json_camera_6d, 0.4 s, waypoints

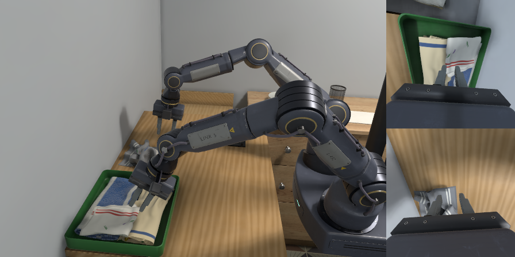R -106 14 1354, -16 87 46, 98 20 -5, 42. L -151 208 959, -47 76 45, -87 -48 -11, 20. Base. Camera 706, 2 -89 -46
{"right": {"position": [-0.106, 0.014, 1.354], "rotation": [0.132, -0.447, 0.885, 0.979, 0.200, -0.046], "gripper": 0.042}, "left": {"position": [-0.151, 0.208, 0.959], "rotation": [-0.135, 0.445, -0.885, -0.871, -0.479, -0.108], "gripper": 0.020}, "base": [0.000, 0.000, 0.000]}

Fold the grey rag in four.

{"right": {"position": [-0.106, 0.014, 1.355], "rotation": [0.132, -0.446, 0.885, 0.979, 0.199, -0.046], "gripper": 0.042}, "left": {"position": [-0.144, 0.148, 0.956], "rotation": [-0.134, 0.447, -0.885, -0.936, -0.350, -0.035], "gripper": 0.020}, "base": [0.000, 0.000, 0.000]}
